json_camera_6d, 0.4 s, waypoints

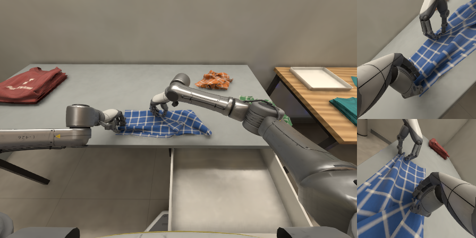R -104 -26 746, -2 65 76, -98 -16 12, 23, tips 15 31 134, 25 71 135, 7 71 135, -12 70 132. L -297 45 682, 0 65 76, -23 74 -63, 24, tips 15 -31 134, 25 -70 135, 7 -70 135, -11 -70 131. Base. Head 0 49. Camera 1367, 0 -66 -75
{"right": {"position": [-0.104, -0.026, 0.746], "rotation": [-0.199, 0.740, -0.643, -0.980, -0.160, 0.119], "gripper": 0.023, "thumb": [0.015, 0.031, 0.134], "index": [0.025, 0.071, 0.135], "middle": [0.007, 0.071, 0.135], "ring": [-0.012, 0.070, 0.132]}, "left": {"position": [-0.297, 0.045, 0.682], "rotation": [0.974, 0.171, -0.147, -0.226, 0.742, -0.631], "gripper": 0.024, "thumb": [0.015, -0.031, 0.134], "index": [0.025, -0.070, 0.135], "middle": [0.007, -0.070, 0.135], "ring": [-0.011, -0.070, 0.131]}, "base": [0.000, 0.000, 0.000], "head": [-0.001, 0.849]}

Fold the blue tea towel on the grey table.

{"right": {"position": [-0.104, -0.026, 0.746], "rotation": [-0.199, 0.740, -0.643, -0.980, -0.160, 0.119], "gripper": 0.012, "thumb": [0.017, 0.037, 0.134], "index": [0.025, 0.065, 0.135], "middle": [0.007, 0.064, 0.135], "ring": [-0.012, 0.060, 0.132]}, "left": {"position": [-0.297, 0.045, 0.682], "rotation": [0.974, 0.171, -0.147, -0.226, 0.742, -0.631], "gripper": 0.012, "thumb": [0.016, -0.035, 0.134], "index": [0.025, -0.062, 0.135], "middle": [0.007, -0.064, 0.135], "ring": [-0.011, -0.061, 0.132]}, "base": [0.000, 0.000, 0.000], "head": [0.000, 0.849]}
